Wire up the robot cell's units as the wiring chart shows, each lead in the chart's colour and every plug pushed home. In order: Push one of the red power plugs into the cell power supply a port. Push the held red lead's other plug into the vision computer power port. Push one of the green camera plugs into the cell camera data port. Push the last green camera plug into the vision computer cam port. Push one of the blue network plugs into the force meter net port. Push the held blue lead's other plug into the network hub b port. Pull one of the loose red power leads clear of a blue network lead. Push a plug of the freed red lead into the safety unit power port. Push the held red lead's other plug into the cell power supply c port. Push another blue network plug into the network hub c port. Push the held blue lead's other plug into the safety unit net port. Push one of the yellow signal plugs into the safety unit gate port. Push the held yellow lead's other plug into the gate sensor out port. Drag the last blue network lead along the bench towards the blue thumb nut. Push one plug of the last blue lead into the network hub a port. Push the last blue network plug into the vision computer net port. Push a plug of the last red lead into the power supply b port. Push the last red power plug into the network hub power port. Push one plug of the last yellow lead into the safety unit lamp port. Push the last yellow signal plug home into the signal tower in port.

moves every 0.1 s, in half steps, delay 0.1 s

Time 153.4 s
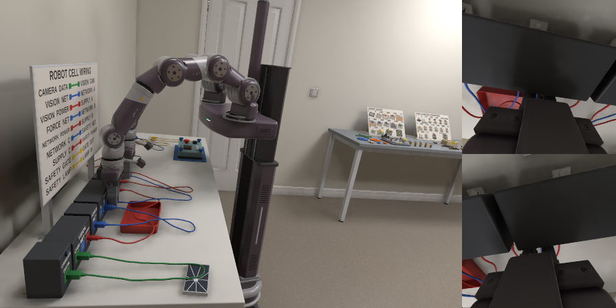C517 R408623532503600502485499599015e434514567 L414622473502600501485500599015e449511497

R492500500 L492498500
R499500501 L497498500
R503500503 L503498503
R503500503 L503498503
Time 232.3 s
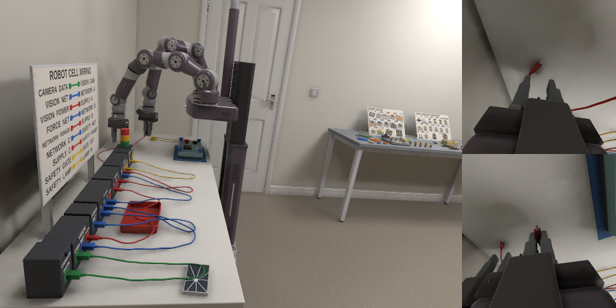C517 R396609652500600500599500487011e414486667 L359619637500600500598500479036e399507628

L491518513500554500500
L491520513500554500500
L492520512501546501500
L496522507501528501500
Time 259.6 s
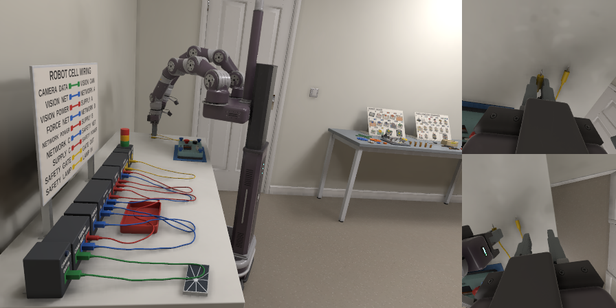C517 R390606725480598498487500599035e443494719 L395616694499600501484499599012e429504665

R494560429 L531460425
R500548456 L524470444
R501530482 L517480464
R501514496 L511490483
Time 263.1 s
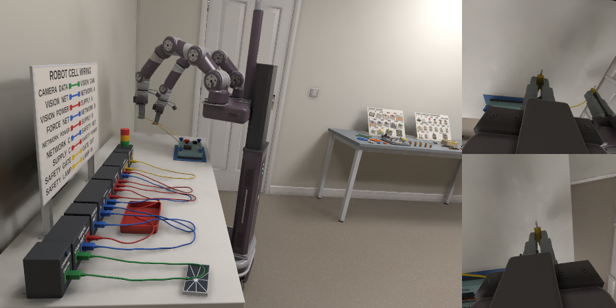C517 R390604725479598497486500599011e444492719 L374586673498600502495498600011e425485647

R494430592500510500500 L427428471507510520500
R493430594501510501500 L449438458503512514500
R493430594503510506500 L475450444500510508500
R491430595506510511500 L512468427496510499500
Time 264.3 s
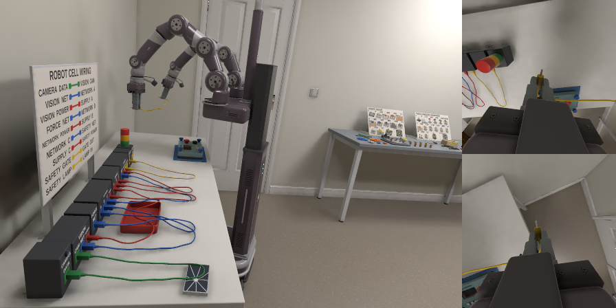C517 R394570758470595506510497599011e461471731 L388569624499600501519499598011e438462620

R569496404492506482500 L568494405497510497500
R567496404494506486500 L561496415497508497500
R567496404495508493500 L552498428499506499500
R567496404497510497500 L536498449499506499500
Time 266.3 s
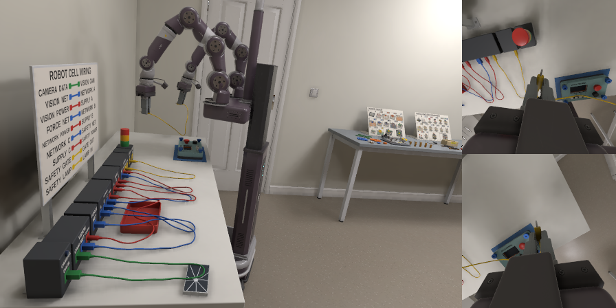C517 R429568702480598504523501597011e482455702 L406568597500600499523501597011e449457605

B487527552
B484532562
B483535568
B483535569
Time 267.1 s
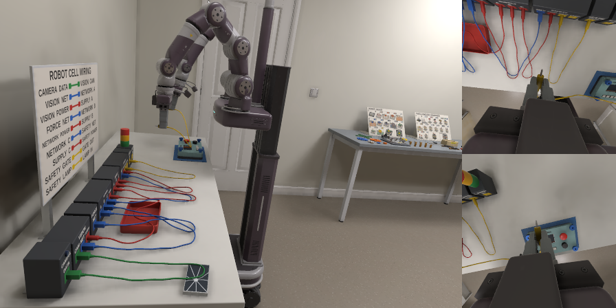C517 R429567641479598498489500599011e478455661 L443568535500600500488500599011e480457559

B497507513
hold
hold
hold
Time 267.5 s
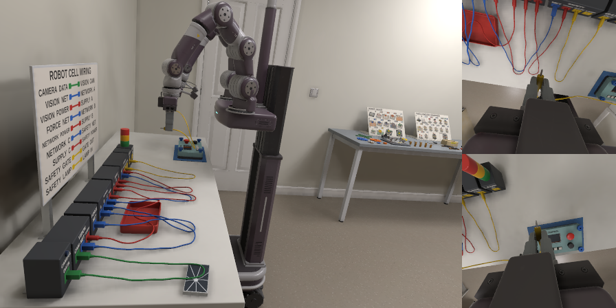C517 R429568638480598497486500599011e478455659 L446568532500600500486500599011e483457556

hold
hold
hold
hold
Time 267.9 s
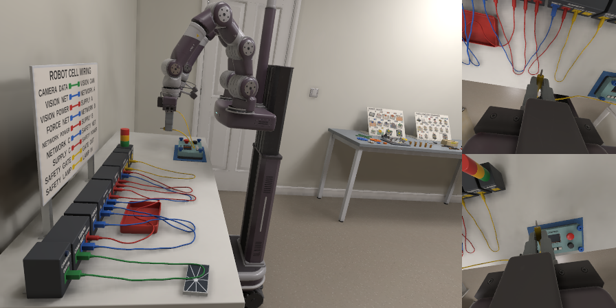C517 R430567638480598497486500599011e478455658 L446568532500600500486500599011e483457556

hold
hold
hold
hold
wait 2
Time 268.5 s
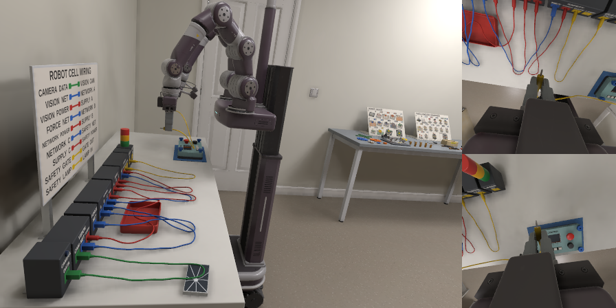C517 R430567638480598497486500599011e478455659 L446568532500600500486500599011e483457556

R497510492 L493510510
R488524478 L481526521
R476544459 L463548534
R466562442 L451566547
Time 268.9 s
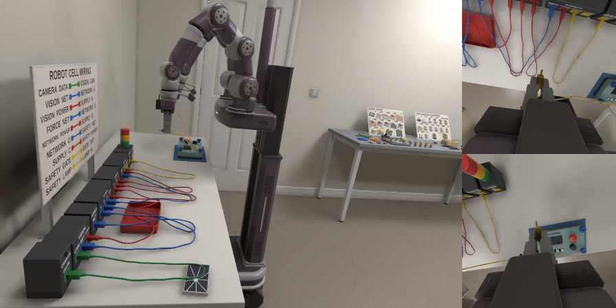C517 R427573633480598498487499599011e472459654 L441574536501600500486500599011e477461556

R462574432 L443578556
R462576429 L439580558
R460576428 L439582561
R462578429 L440582562
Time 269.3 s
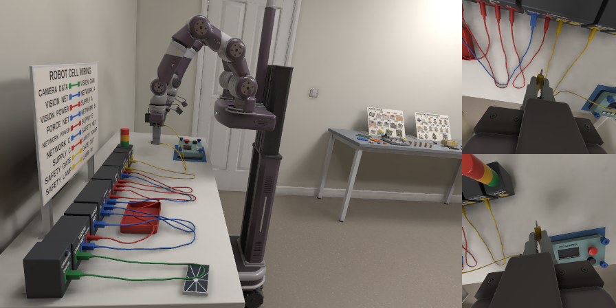C517 R418590618480598498487499599011e460475641 L428592548501600500486500599011e461474559

R463574431 L440580559
R466568436 L443578556
R472550453 L450572546
R483530471 L457566532
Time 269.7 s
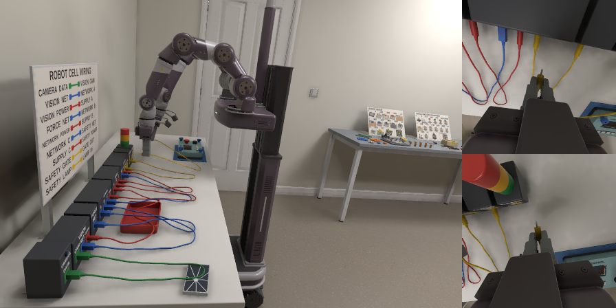C517 R410605604480598498487499599011e453491631 L415609559501600500486500599011e448491566

R494512486 L468556517
L478546507
L486530501
L490518499
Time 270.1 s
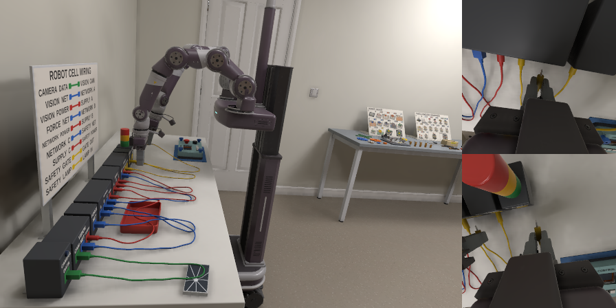C517 R409606602479598497486500599011e452493630 L410620561500600500486500599011e444502566

L496508499
hold
hold
hold
hold
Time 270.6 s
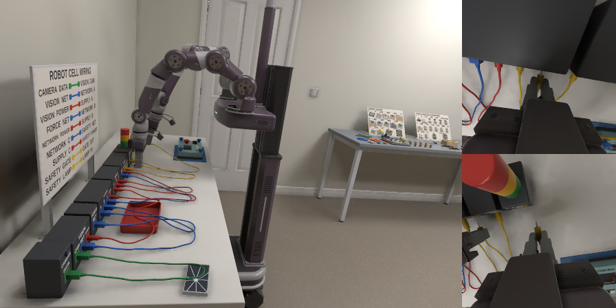C517 R409606603479598497486500599011e452493630 L409621561500600500486500599011e444503566

L499498501
L494500500
L490502499
L489502498
L487502499
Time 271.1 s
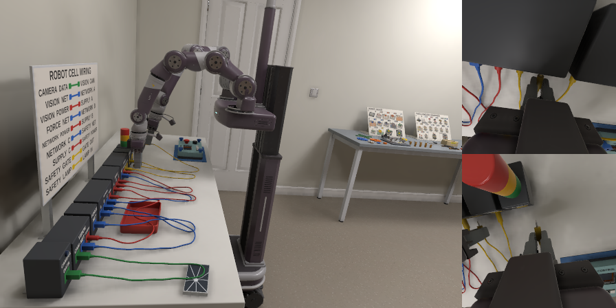C517 R409606603479598497486500599011e452493630 L407622560500600500486500599011e443505566

L486500498
L487498499
L490498499
L489498500
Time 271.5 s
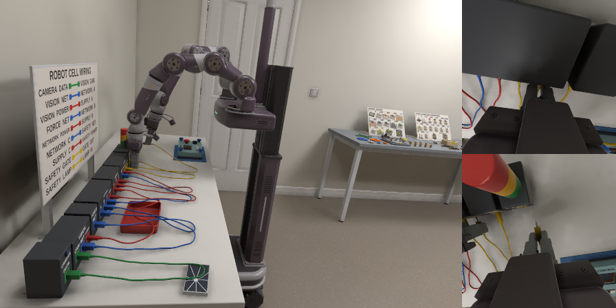C517 R409606603479598497486500599011e452493630 L405622560501600500486500599011e442506566

L487498499
hold
L487500499
hold
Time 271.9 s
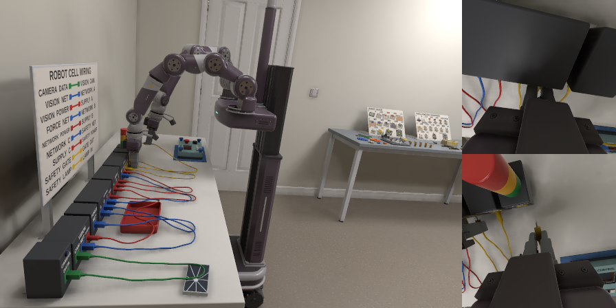C517 R410606603479598497486500599011e452493630 L404622560501600500486500599011e442507566

hold
hold
L493498502
L487498499
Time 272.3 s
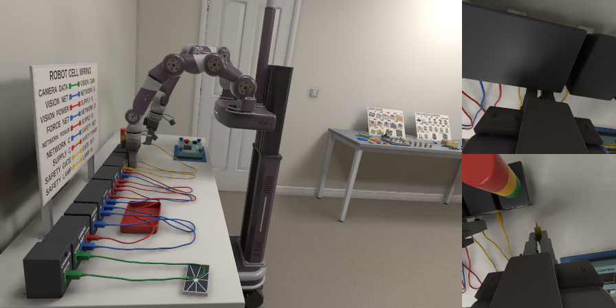C517 R409606603479598497486500599011e452493630 L403622560500600500486500599011e442507566

L482500499
L477500498
L473500497
L470500497
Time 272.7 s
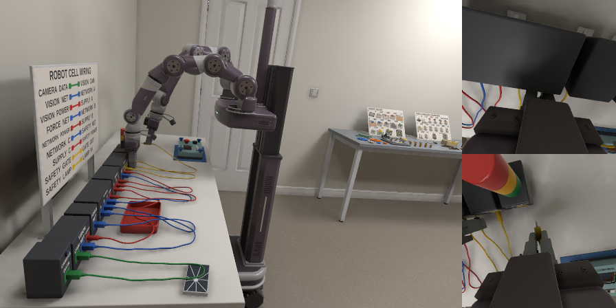C517 R410606603479598497486500599011e452493630 L403622560502600500486500599011e441509566

L474500498
L487500499
L496498502
L501498501
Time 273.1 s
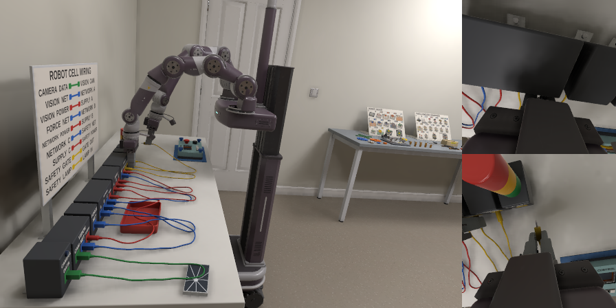C517 R410606603479598497486500599011e452493630 L402622559502600500486500599011e441509566

L503498503
hold
hold
L500498503
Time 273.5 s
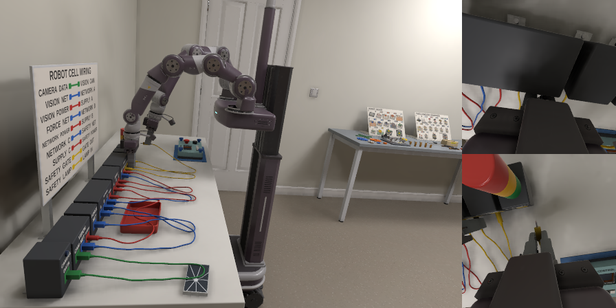C517 R409606602479598497486500599011e452493630 L402622559500600500486500599011e441508566

L499498501499500501511
hold
hold
hold
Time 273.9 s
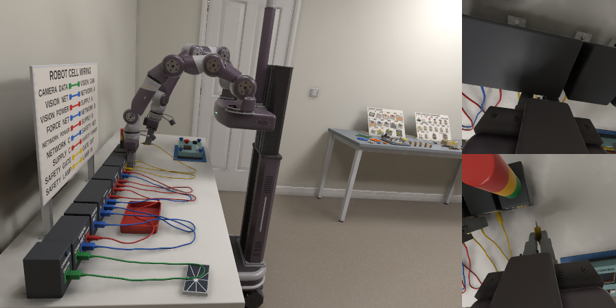C517 R409606603479598497486500599011e452493630 L401622559500600500486500599022e441508566

R501500499 L501496501
R501506487 L501486501
R500514473 L503472500
R497526465 L510454498
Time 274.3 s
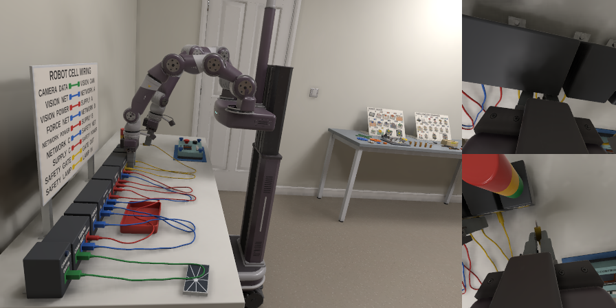C517 R409608600480598498487499599011e452495628 L401619559500600500486500599022e442505566

R491536462 L524440495500500500504
R488542475 L549438485
R485542489 L570442477501500499506
R486532498 L588448472
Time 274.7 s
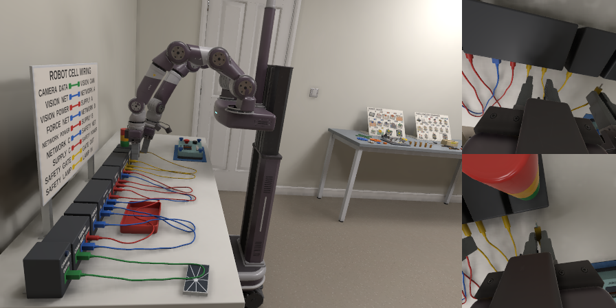C517 R406617594480598498487499599011e450506624 L410607556499600500486500599030e448491564

R492518500 L596452469500500497504
R497508503 L596456469
L589460473
L567470480
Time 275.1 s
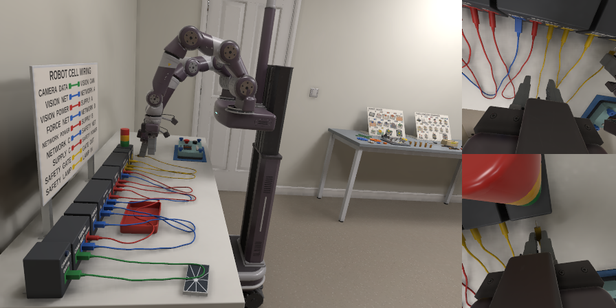C517 R405620594480598498486500599011e449509624 L430597549499600500486500599034e459477559

R501498501 L543482488
L521490495
L508496500
hold
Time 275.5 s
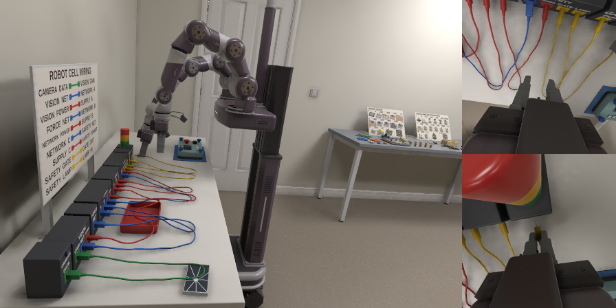C517 R405620594479598498486500599011e449509624 L436595547500600500486500599034e463474558

hold
hold
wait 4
R497500503
R496504502499498499500
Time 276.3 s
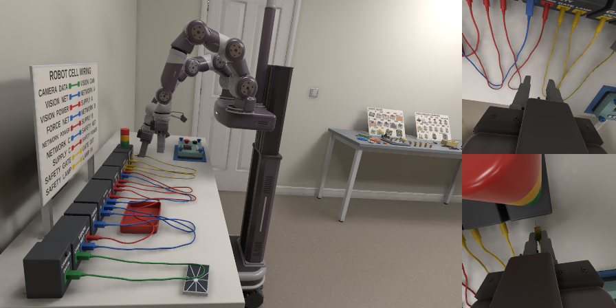C517 R404621594480598497486500599011e449509624 L436595547500600500486500599034e463474558

R492506500
R489506500
R489502500500500500500
R487498499
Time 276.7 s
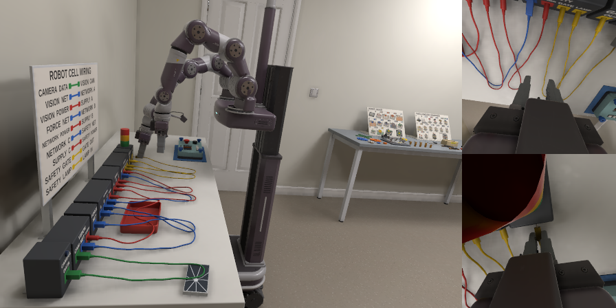C517 R402622593481598497486500599011e447511624 L436595547500600500486500599034e463474558

R487498499
R484498499 L500498503
hold
hold
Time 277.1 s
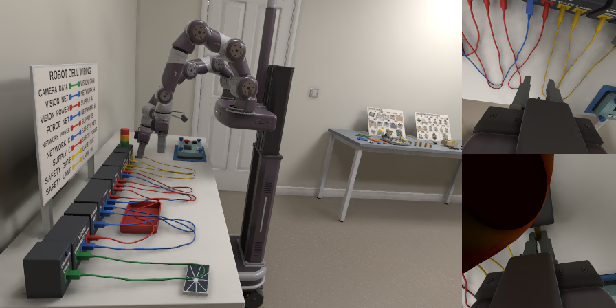C517 R402622593482598498485500599011e446512624 L436595548500600500486500599034e463475558

R490496499
R496494499
R504490501
R516492506
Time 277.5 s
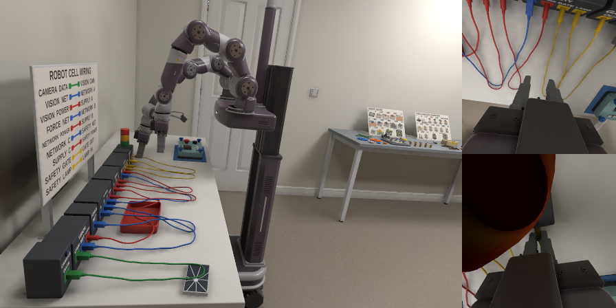C517 R402621593481598497485500599011e447511624 L435595547500600500486500599034e462474558

R521490506
R519492503
R511496502
hold
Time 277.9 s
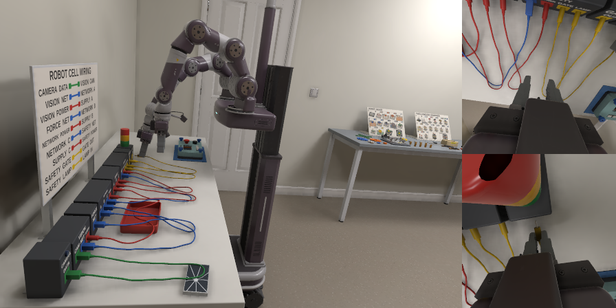C517 R405620594480598497486500599011e449509624 L436595548500600500486500599034e463474558

hold
hold
R499500501
R494502500501502499500
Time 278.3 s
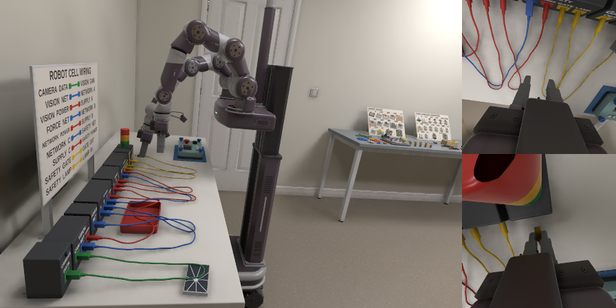C517 R405621594481598497486500599011e448509624 L436595548500600500486500599034e463474558

R490504499
R489506500
R486502501
R486500501
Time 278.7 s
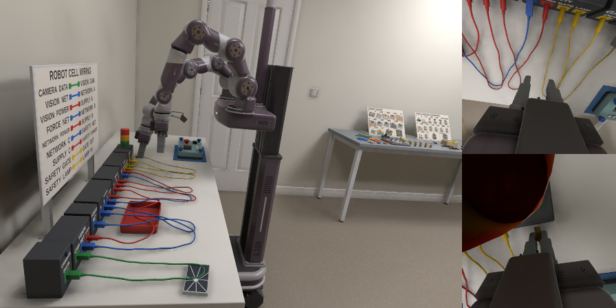C517 R402622593481598498486499599011e447512624 L436595547500600500486500599034e463474558

R489498500
R489500500
hold
R496500502
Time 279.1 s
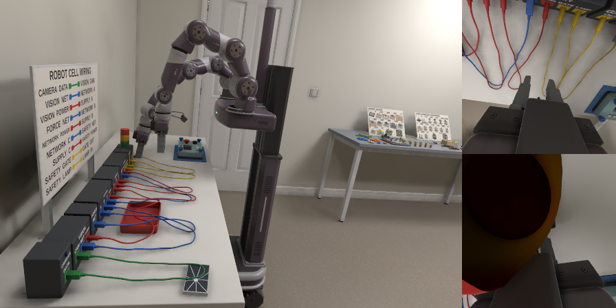C517 R400622593481598498486500599011e446513624 L436595548500600500486500599034e463474558

hold
hold
R493500502
R487500502
R482498502
